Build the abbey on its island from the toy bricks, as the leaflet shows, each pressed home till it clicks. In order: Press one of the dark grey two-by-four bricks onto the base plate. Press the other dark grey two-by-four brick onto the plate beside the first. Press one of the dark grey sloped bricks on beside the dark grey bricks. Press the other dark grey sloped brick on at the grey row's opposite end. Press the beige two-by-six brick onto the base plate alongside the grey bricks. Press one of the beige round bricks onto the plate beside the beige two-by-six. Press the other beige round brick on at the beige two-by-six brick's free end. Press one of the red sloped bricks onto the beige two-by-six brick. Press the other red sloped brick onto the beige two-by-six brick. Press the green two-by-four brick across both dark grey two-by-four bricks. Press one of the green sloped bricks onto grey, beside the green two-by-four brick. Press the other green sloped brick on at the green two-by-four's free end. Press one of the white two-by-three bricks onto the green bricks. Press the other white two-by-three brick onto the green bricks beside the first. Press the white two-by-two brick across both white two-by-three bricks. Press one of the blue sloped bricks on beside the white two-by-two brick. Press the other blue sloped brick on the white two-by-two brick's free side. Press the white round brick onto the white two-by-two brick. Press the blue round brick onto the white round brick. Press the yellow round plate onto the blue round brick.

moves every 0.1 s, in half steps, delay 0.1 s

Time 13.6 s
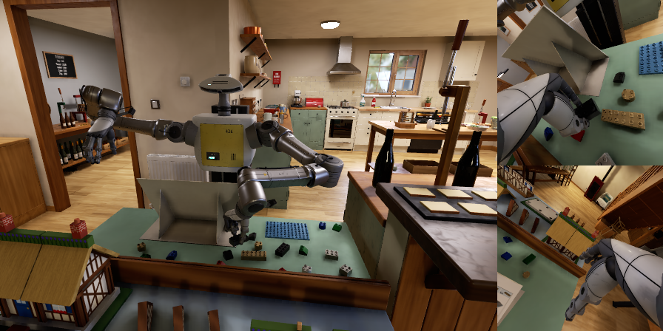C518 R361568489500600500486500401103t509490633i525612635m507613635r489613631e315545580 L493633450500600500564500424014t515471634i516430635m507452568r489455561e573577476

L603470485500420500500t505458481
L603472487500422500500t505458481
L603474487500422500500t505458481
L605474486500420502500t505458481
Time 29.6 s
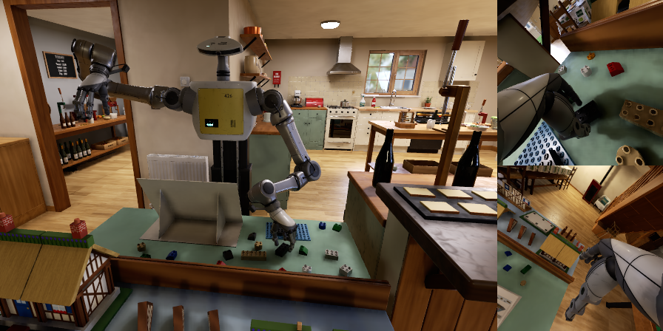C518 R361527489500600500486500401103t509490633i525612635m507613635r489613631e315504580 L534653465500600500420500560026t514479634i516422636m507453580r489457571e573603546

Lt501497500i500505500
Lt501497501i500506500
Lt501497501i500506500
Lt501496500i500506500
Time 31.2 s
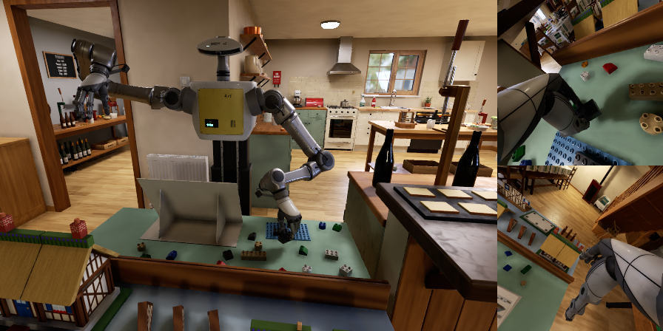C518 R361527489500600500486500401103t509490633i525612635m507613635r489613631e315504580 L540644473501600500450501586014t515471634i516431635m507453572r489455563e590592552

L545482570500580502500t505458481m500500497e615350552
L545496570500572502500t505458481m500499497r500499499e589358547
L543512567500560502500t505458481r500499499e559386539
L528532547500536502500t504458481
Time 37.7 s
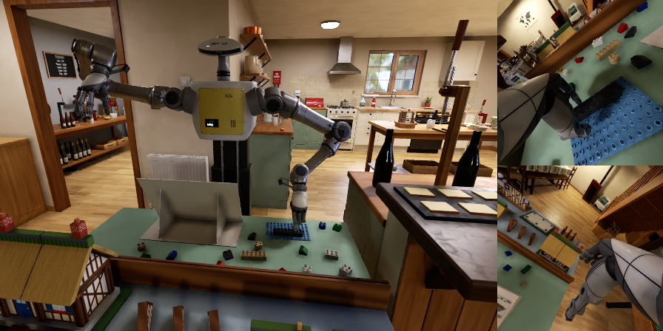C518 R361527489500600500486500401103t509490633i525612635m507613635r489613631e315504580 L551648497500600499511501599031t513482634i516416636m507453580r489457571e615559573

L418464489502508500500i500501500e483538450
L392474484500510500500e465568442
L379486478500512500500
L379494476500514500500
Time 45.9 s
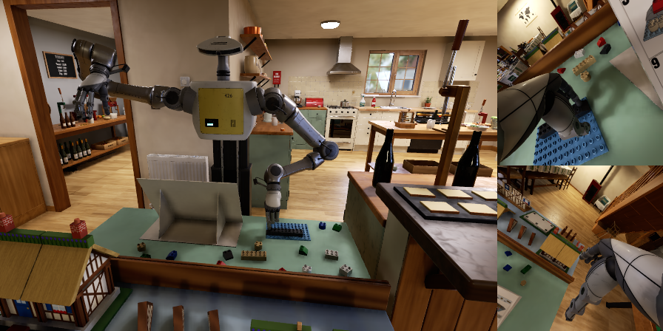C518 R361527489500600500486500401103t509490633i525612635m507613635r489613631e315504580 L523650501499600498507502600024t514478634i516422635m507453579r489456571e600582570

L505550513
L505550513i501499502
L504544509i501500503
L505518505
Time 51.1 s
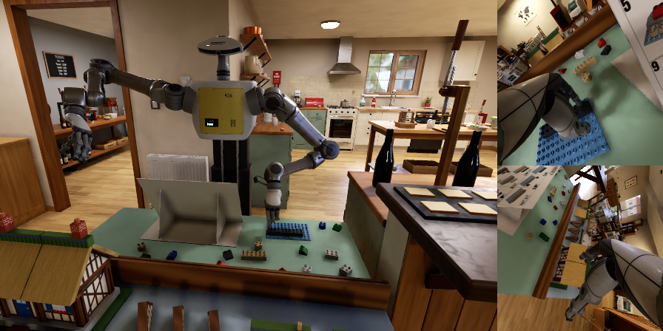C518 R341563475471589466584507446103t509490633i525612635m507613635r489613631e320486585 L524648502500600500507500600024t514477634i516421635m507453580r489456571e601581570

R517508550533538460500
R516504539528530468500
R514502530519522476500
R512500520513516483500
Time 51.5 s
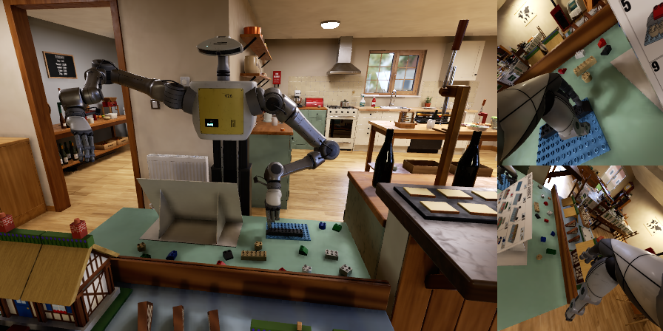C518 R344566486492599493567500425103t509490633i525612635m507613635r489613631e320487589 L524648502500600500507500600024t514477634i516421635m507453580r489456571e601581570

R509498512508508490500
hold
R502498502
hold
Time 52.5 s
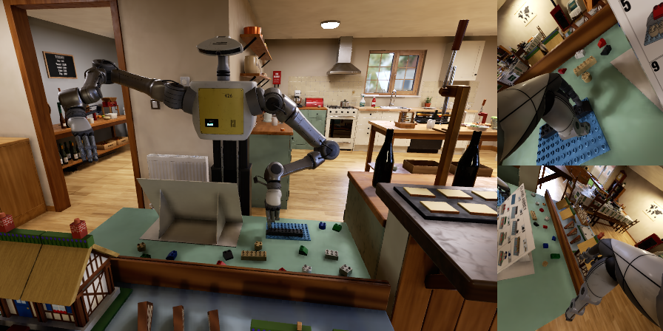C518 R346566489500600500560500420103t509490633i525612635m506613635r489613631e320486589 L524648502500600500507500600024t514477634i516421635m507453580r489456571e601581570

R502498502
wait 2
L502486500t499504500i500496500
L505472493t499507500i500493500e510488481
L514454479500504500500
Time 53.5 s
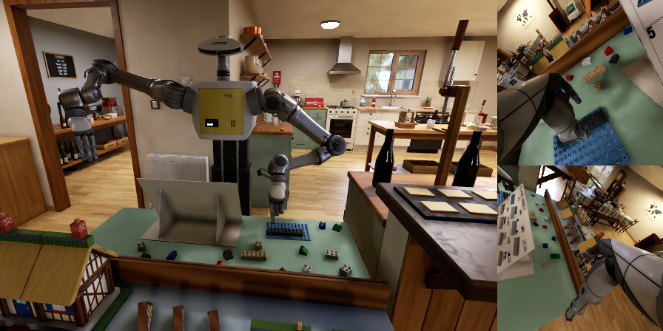C518 R346566489500600500560500420103t509490633i525612635m506613635r489613631e320486589 L528634494500600500511500599034t513484634i516415635m507453580r489456571e608573561

L550414418500516500500e550378426
L552414418500518500500
L552414416500518500500
L552416416500518500500
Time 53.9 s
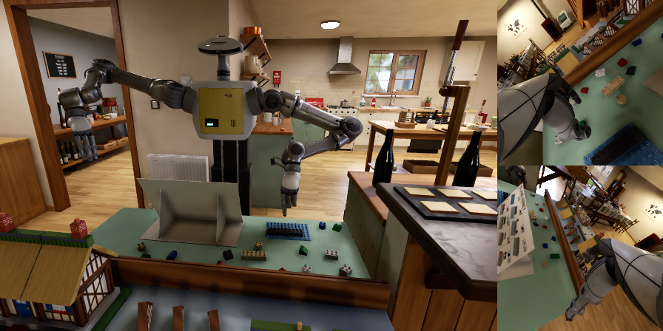C518 R347566489500600500560500420103t509490633i525612635m506613635r489613631e320486589 L538616476500600500523500597034t513484634i516415635m507453580r489456571e618548546

L550416416498520500500
L546410419498522500500
L541406424500520500500
L529396433500520500500
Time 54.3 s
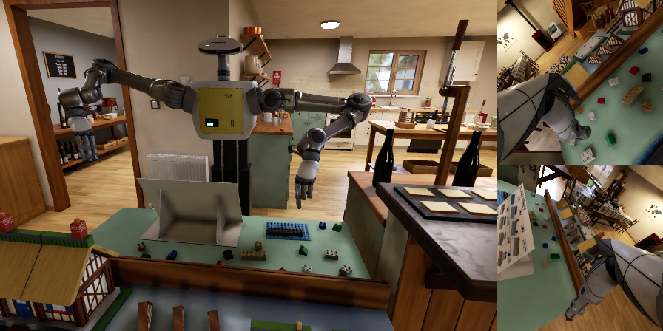C518 R347566489500600500560500420103t509490633i525612635m506613635r489613631e320486589 L548599458500600500537500593034t513484634i516415635m507453580r489456571e621521538

L513388444500522500500
L493380465500522500500
L472378485500520500500
L451382508500520502500
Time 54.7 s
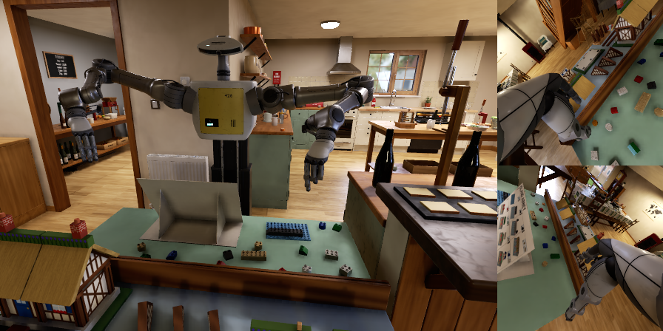C518 R347566489500600500560500420103t509490633i525612635m506613635r489613631e320486589 L551575445501600500551500586034t513484634i516415635m507453580r489456571e619504533

L437388523500522502500
L429396533500522500500
L427402540500520500500
L423404543502518500500
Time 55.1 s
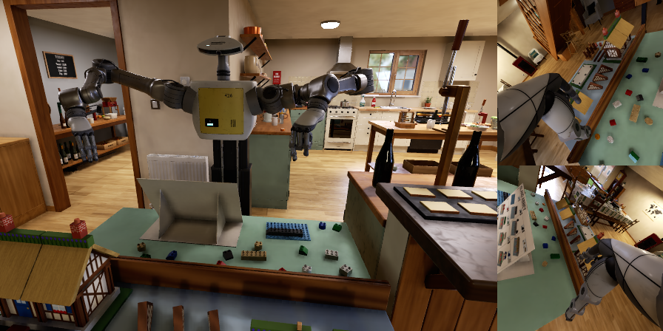C518 R347566489500600500560500420103t509490633i525612635m507613635r489613631e320486590 L539551448500600499564500577034t513484634i516415635m507453580r489456571e617497531

L423404543502518502500
L423404543502518502500
L423406543502516502500
L429412541502512500500
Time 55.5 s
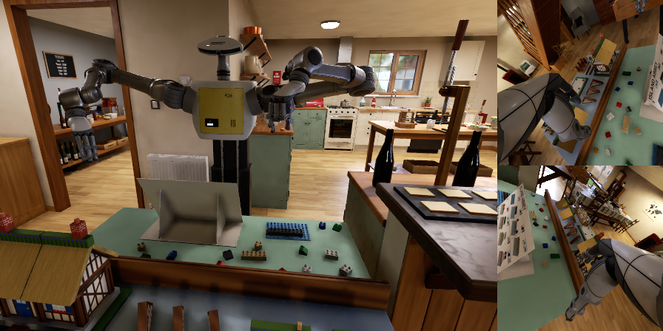C518 R347566489500600500560500420103t509490633i525612635m506613635r489613631e320486589 L523531457500600499574500567034t513484634i516415635m507453580r489456571e614497522

L436420536502510500500
L447434529502508502500
L458448525
L473464518500502502500
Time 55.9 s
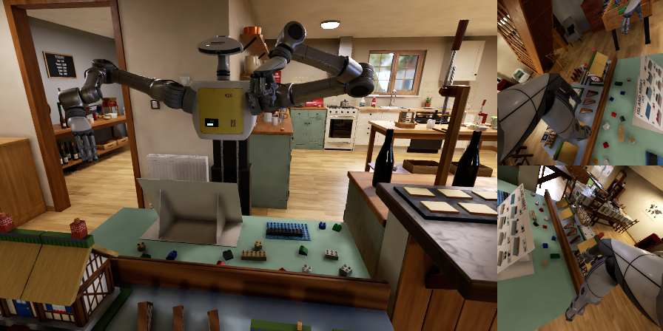C518 R346566489500600500560500420103t509490633i525612635m506613635r489613631e320486589 L509514464501600500579499561034t513484634i516415635m507453580r489456571e607496508

L484476512
hold
L501496504
hold
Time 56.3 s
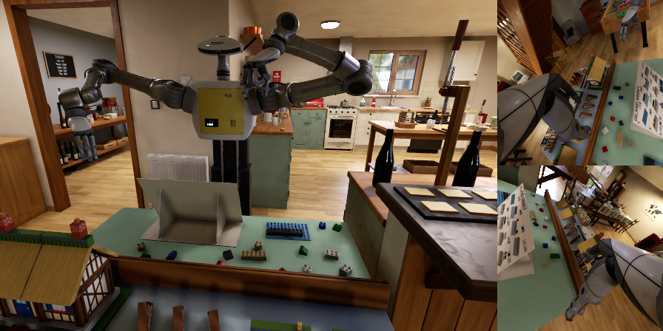C518 R346566489500600500560500420103t509490633i525612635m507613635r489613631e320486590 L505508467500600500580500561034t513484634i516415635m507453580r489456571e603494504

hold
B500500501
B500501506
B499504516
B497507528
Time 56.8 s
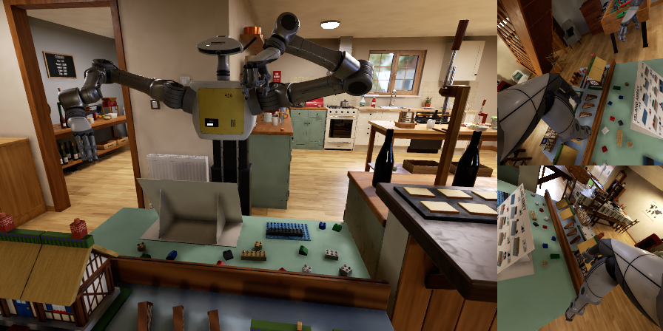C518 R347566488500600500561500420103t509490633i525612635m506613635r489613631e320486589 L506508467500600500579500561034t513484634i516415635m507453580r489456571e604494505

B496509539
B495511549
B494513558
B493515566
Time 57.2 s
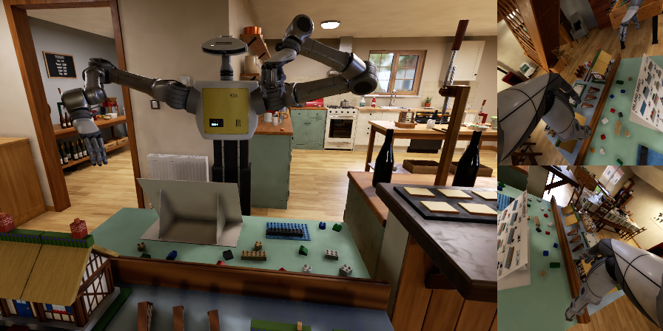C518 R362566476500600500569500427103t509490633i525612635m506613635r489613631e325486574 L522509473500600500572500569034t513484634i516415635m507453580r489456571e616494521

B492516572
B492517576
B491518580
B491518581
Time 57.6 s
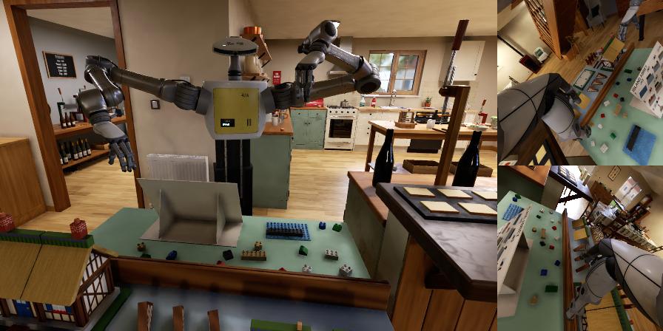C518 R395566459501600500582500443103t509490633i525612635m506613635r489613631e338486546 L552509488500600500556500583034t513484634i516415635m507453580r489456571e634494554

B491517579
B492517577
B493516573
B493515566
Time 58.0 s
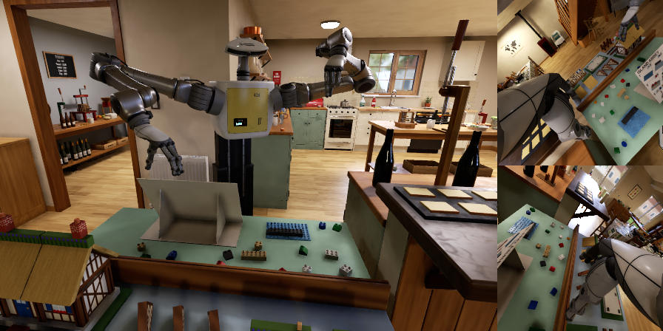C518 R435566448500600500593500464103t509490633i525612635m506613635r489613631e359486519 L581509513500600500535500594034t513484634i516415635m507453580r489456571e645494596

B494513558
B495511549
B496509540
B497506528
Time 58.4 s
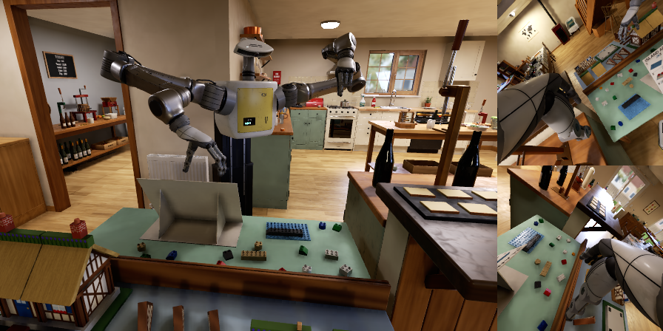C518 R466566445500600500598500481103t509490633i525612635m507613635r489613631e379486502 L599509535500600500518500598034t513484634i516415635m507453580r489456571e647494628

B499504516
hold
hold
hold
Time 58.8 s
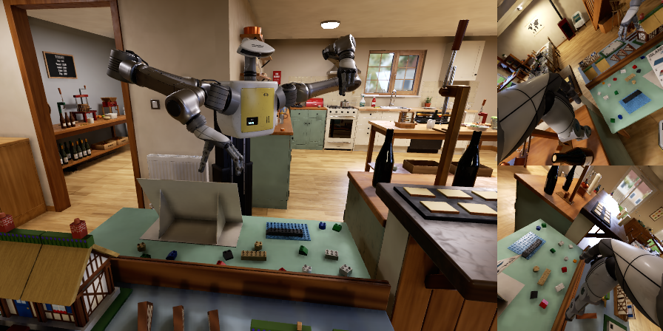C518 R476566446500600500599500487103t509490633i525612635m506613635r489613631e386486498 L604509543500600500513500599034t513484634i516415635m507453580r489456571e646494639

hold
hold
hold
hold
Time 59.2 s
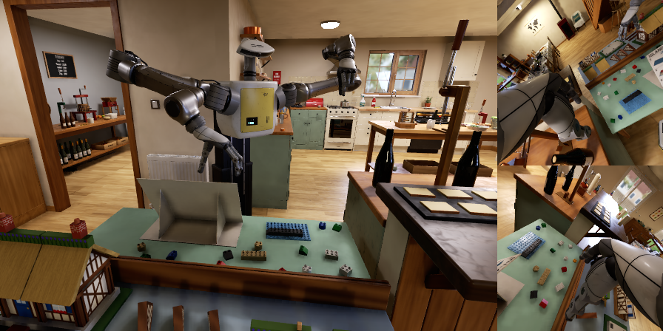C518 R476566446500600500599500486103t509490633i525612635m507613635r489613631e386486498 L603508543500600500513500599034t513484634i516415635m507453580r489456571e646494638

hold
hold
R498500502
R498504502e502508498 L499506504e502508498
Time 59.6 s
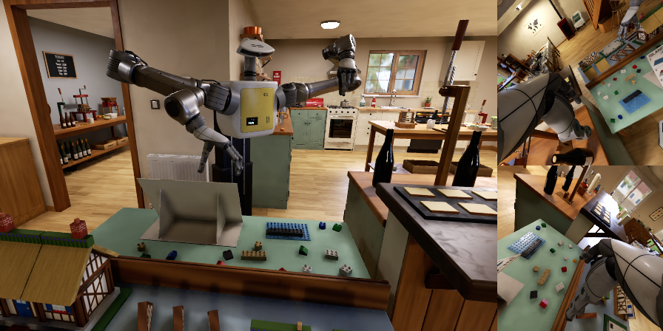C518 R476566446500600500599500486103t509490633i525612635m507613635r489613631e386486498 L603509542500600500513500599034t513484634i516415635m507453580r489456571e646494638

R501512504e502516498 L499514504e502518498
R501522504e504526497 L501524504e501528496
R500532502e504534497 L500532502e501536496
R500540502e501544496 L500540502e502544498
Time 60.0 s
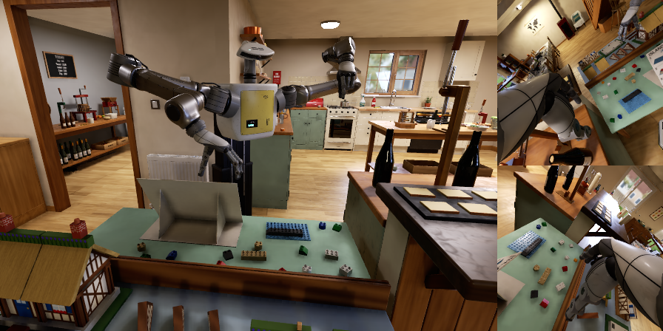C518 R476570446500600500599500486103t509490633i525612635m507613635r489613631e386489498 L603513543500600500513500599034t513484634i516415635m507453580r489456571e646498638

R498548502e503544495 L498548502e502546500
R500550502e505542493 L499552504e500546502
R499548504e503542495 L499546504e500544500
R499540504e502544498 L500540502e502544498
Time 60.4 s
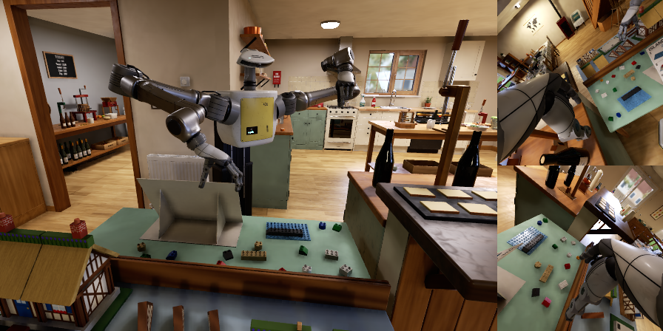C518 R476581446500600500599500486103t509490633i525612635m506613635r489613631e386498497 L603523543500600500513500599034t513484634i516415635m507453580r489456571e646507639

R498538502e502544498 L500538502e501544496
R500540502e503544495 L498540502e501544496
R500542502e503542495 L499542504e502544498
R500538502e504540497 L499540504e502542498
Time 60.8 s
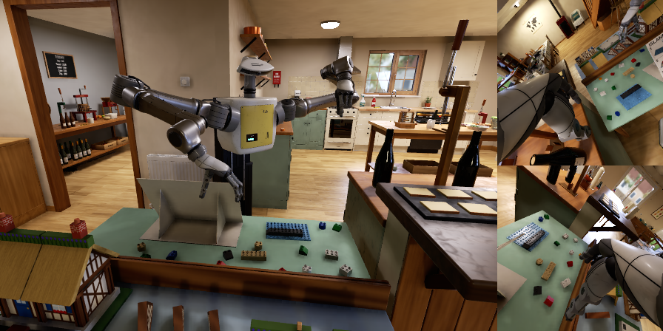C518 R476590446500600500599500486103t509490633i525612635m506613635r489613631e386507497 L603532543500600500513500599034t513484634i516415635m507453580r489456571e646516639

R500536502e502540498 L501538504e502542498
R498536502e502542498 L500536502e501540496
R498538502e502542498 L498540502e502542498
R498540502e502542498 L498540502e502542498
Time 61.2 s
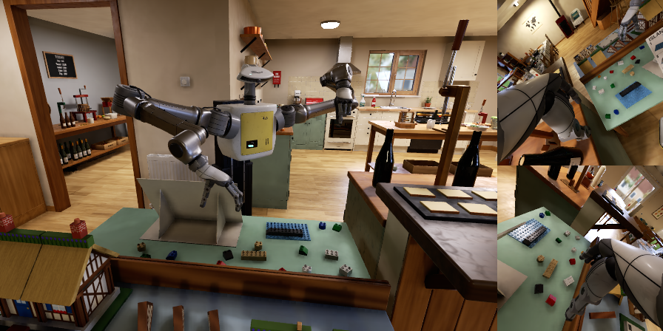C518 R476598446500600500599500486103t509490633i525612635m506613635r489613631e386516497 L603541543500600500513500599034t513484634i516415635m507453580r489456571e646525639

R500538502e504540497 L500540502e502542498
R500540502e504540497 L500540502e502542498
R499540504e502542498 L499540504e502544498
R500538502e502542498 L499540504e502544498
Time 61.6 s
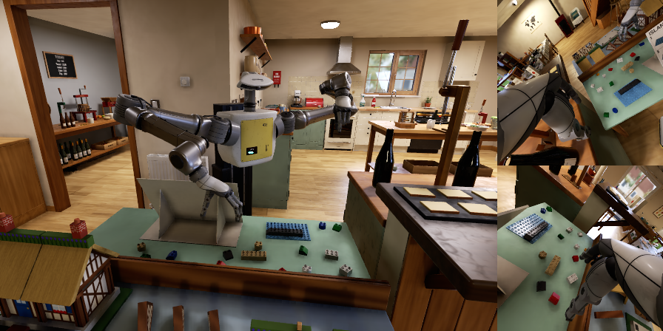C518 R476608446500600500599500486103t509490633i525612635m506613635r489613631e386524497 L603550543500600500513500599034t513484634i516415635m507453580r489456571e646533639

R500536502e502542498 L498538502e502542498
R500540502e502544498 L500540502e502544498
R498540502e502544498 L500540502e502544498
R500540502e502542498 L500540502e502544498
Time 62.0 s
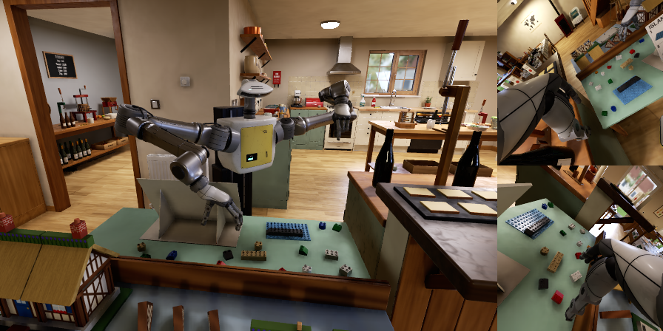C518 R476616446500600500599500486103t509490633i525612635m507613635r489613631e386533497 L603558543500600500513500599034t513484634i516415635m507453580r489456571e646542639

R498540502e502542498 L499540504e502542498
R498538502e502540498 L499538504e502542498
R500534502e502538498 L498536502e502540498
R500538502e504538497 L500538502e500540498
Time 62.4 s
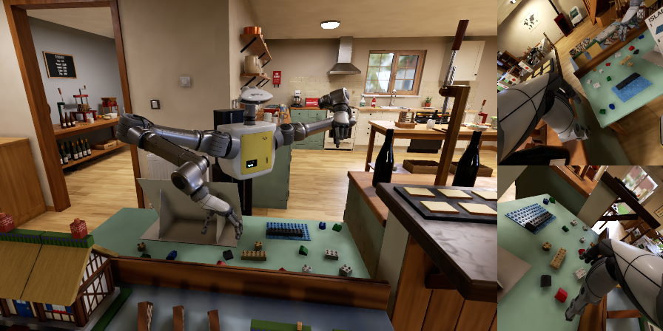C518 R476625446500600500599500486103t509490633i525612635m506613635r489613631e386542497 L603567543500600500513500599034t513484634i516415635m507453580r489456571e646551639

R500534502e502542500 L500534502e501540496
R498528502e498540502 L500528502e501538494
R500514502e500528500 L498518502e501526494
R498506502
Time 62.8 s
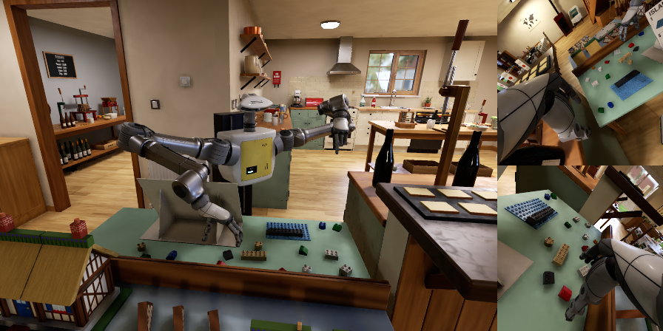C518 R476632446500600500599500486103t509490633i525612635m506613635r489613631e386551498 L603574543500600500513500599034t513484634i516415635m507453580r489456571e646559638

hold
R500500502
hold
hold
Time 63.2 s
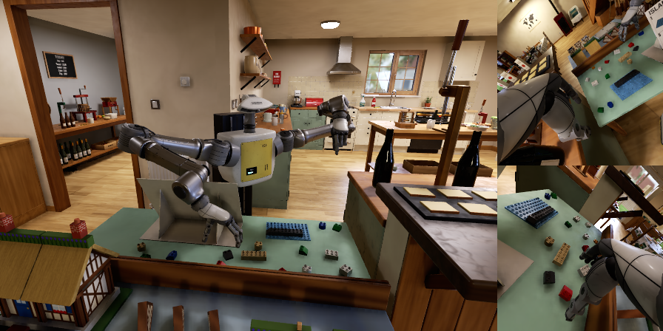C518 R476632446500600500599500486103t509490633i525612635m507613635r489613631e386552498 L603574543500600500513500599034t513484634i516415635m507453580r489456571e646560638

hold
Ri499500500m500497500
Ri497500500m499479497r499486501
Ri494500500m499449481r499458493
Ri493500500m500441454r500435464
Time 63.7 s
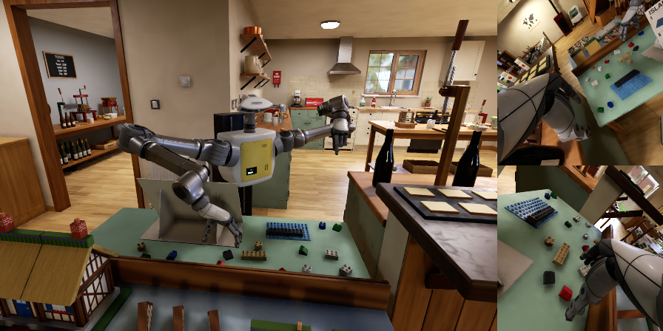C518 R476632446500600500599500486099t509490633i523612635m506599634r488605632e386552498 L603574543500600500513500599034t513484634i516415635m507453580r489456571e646560638

Rm501460451r501449445
Rm501485466r502474454
hold
Rm500499496r501499493
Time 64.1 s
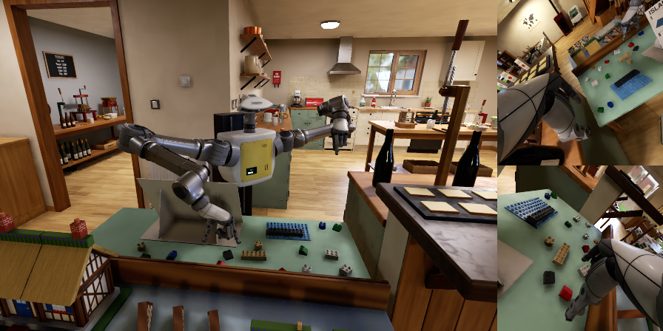C518 R476632446500600500599500486073t509490633i517611635m506547583r489543578e386552498 L603574543500600500513500599034t513484634i516415635m507453580r489456571e646560638

Rt500503501i499499500r500501494
R502502508500496500500t501506501i499496501
R503506516500488500500t501509500i499493500
R507514525500470500500t502510500i500493500
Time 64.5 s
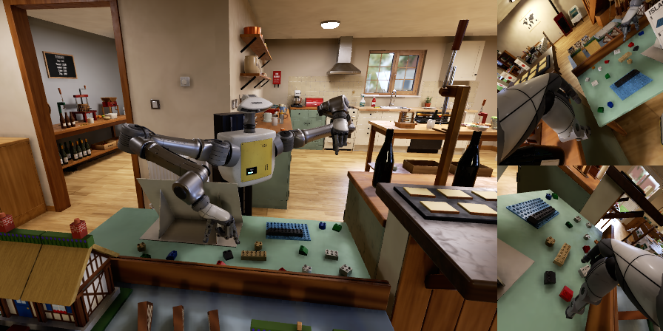C518 R476633447500600500599500489065t509494634i516606636m506547580r489544571e386552498 L603574543500600500513500599034t513484634i516415635m507453580r489456571e646560638

R514522536500450500500t501510500i500493499
R516532539500436500500t501510500i500492499
R514538540500432500500t502510500i500491500
R511542532500446500500t502510500i500490500
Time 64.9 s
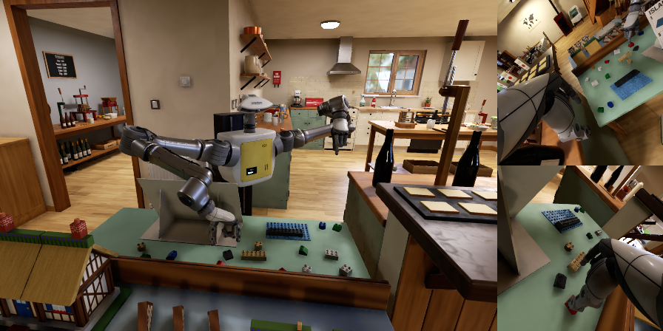C518 R479639453500600500597500526048t511507634i516596635m506547580r489544571e390553492 L603574543500600500513500599034t513484634i516415635m507453580r489456571e646560638

R506542521500468502500t500504500i500495500
R502534512t500503500i500496500
R499522506500496500500t500503500i500496500
R499510504
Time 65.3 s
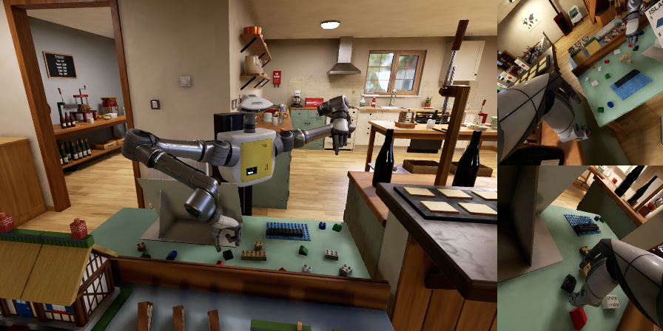C518 R480647457500600500589500545037t513514634i516588635m506547580r489544571e395555485 L603574543500600500513500599034t513484634i516415635m507453580r489456571e646560638

R500504502
Rt499497500
Rt500505499i501492499m500500499r500500499
Rt500499500i500499500m500501500r500500501
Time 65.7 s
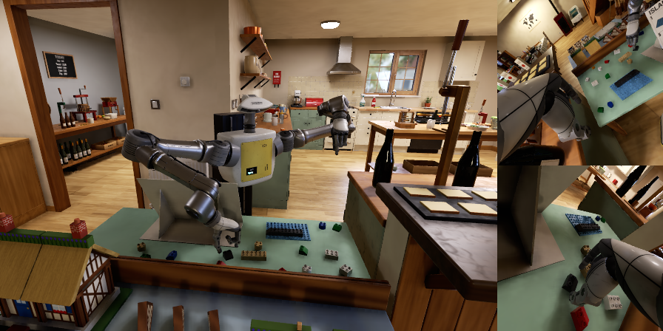C518 R480648457500600500589500546035t513515634i516585635m506547580r489544571e396556485 L603574543500600500513500599034t513484634i516415635m507453580r489456571e646560638

Rt499500500i500499500r500500501
Rt500499500i500504500m500500501
Rt500501500i500502500
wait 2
R500506500500502500500t501502500i500498500
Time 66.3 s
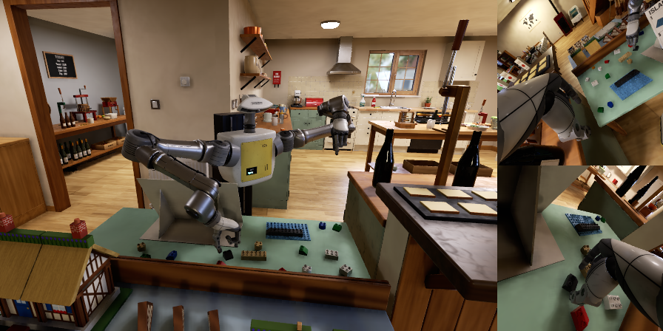C518 R480648457500600500589500546032t513517634i516584635m506547581r489544572e396556485 L603574543500600500513500599034t513484634i516415635m507453580r489456571e646560638

R500514500500504500500t501504500i500495500
R500522500t501504500
R500524500t501504500i500495500
R500518500i500495500
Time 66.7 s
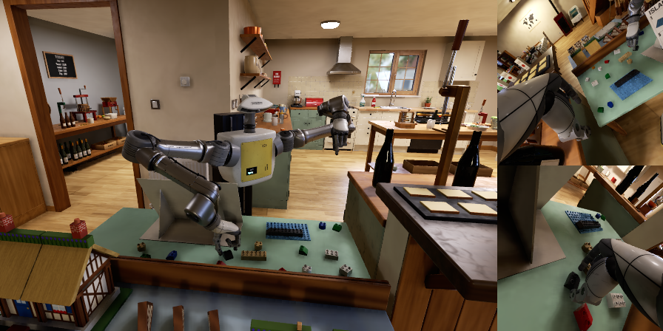C518 R480652457500600500590500544027t514520634i517580635m506547581r489544572e396557484 L603574543500600500513500599034t513484634i516415635m507453580r489456571e646560638

R500510502t501503500
Rt501503500i500495500
Rt500503500i499495500
Rt500503500
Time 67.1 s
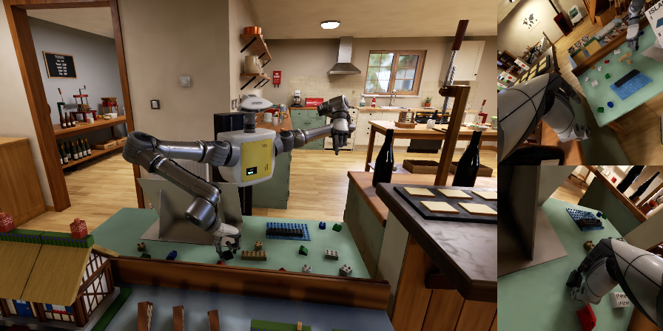C518 R481654457500600500590500544021t514524634i517575635m506547580r489544572e397558483 L603574543500600500513500599034t513484634i516415635m507453580r489456571e646560638

Rt501503500i500495500
Rt500504500i500495500
Ri501494500
Rt501515496i502485495m500500498r500500498
Rt503531489i505470487m500500496r500500497
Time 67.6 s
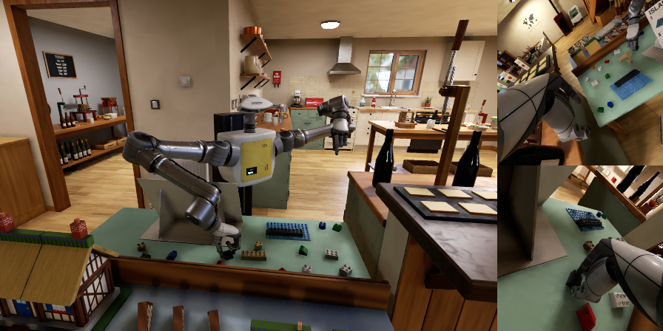C518 R481654457500600500590500544016t515526634i517571636m507547580r489544572e397558483 L603574543500600500513500599034t513484634i516415635m507453580r489456571e646560638

Rt505543481i508460478r500500497
R500488502t505542482m500500497r500500497
R500474502t505542482i503460479m500500497r500500497
R505456505500498502500t505542481m500500497r500500497
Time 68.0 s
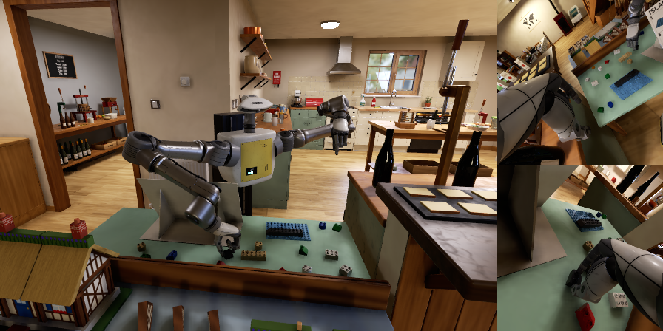C518 R481652457500600500590500544013t515528634i517569635m507547576r489544568e397557483 L603574543500600500513500599034t513484634i516415635m507453580r489456571e646560638

R519446510500494502500t505542481m500500497r500500497
R550450522500486500500t505542481i507460479m500500497r500501497
R581462536500476500500t505541482m500500497r500501497e549496459
R604474546500468500500t505541482m500500497r500501497e577498439
